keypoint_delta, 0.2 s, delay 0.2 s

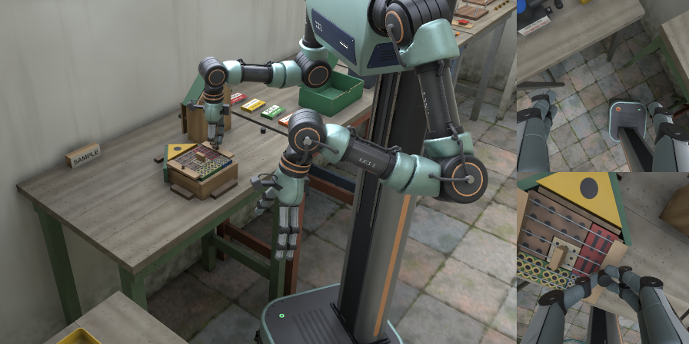R -110 847 1411, 1 100 3, 16 -3 99, 6, tips 0 -13 144, 12 11 145, -12 10 145. L 48 722 850, -24 97 -8, -33 0 94, 126, tips 0 75 145, 12 -74 147, -12 -74 147. Base. Camera 1801, 2 56 83, 100 -3 0

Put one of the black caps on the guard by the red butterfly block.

R502503500501501505499501493t500518492i500484493m500485493 L500500500 B500500500
